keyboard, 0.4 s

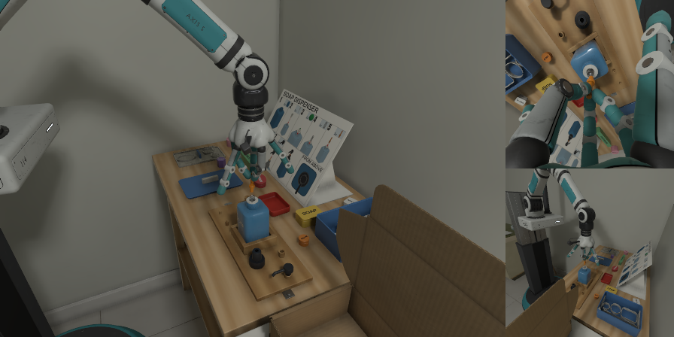R -9 412 702, 0 100 0, -49 0 87, 3, tips 0 -10 146, 100 -33 140, 6 8 147, -6 8 146, -93 -30 144. Camera 633, -1 49 87, 100 2 0

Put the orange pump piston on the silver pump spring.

> a1 f11 s1 l2 x3
